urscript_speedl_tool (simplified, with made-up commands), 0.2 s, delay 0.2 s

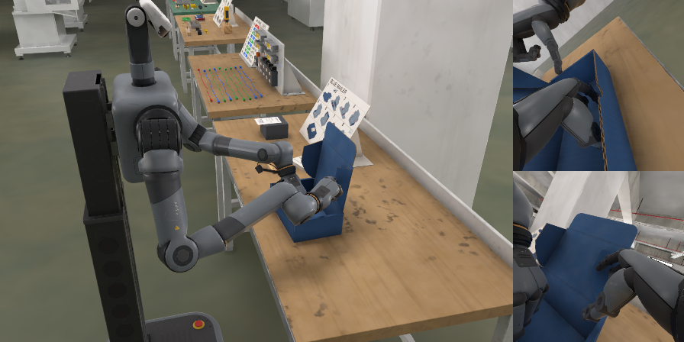R 223 773 1296, 32 70 63, 60 -67 44, 53, tips 17 -1 124, 28 95 125, 6 44 75, -13 40 67. L 113 888 1367, 0 100 -1, -50 1 86, 40, tips 17 -6 123, 27 -80 124, 6 -44 73, -13 -41 66. Base. Camera 907, 0 46 89, 100 1 0

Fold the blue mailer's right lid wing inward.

right: speedl(in_tool([-0.090, -0.086, -0.132, 0.50, 0.06, 0.36]), a=5)
right: rq_move(112)
right: set_thumb([0.000, 0.000, 0.000])
right: set_index([-0.003, -0.007, -0.001])
right: set_middle([0.000, 0.000, 0.000])
right: set_ring([0.000, 0.000, 0.000])
left: speedl(in_tool([-0.002, 0.000, -0.005, 0.00, 0.00, 0.00]), a=5)
left: rq_move(153)
left: set_thumb([0.000, 0.000, 0.000])
left: set_index([0.000, 0.000, 0.000])
left: set_middle([0.000, 0.000, 0.000])
left: set_ring([0.000, 0.000, 0.000])
set_base([0.000, 0.000, 0.00])
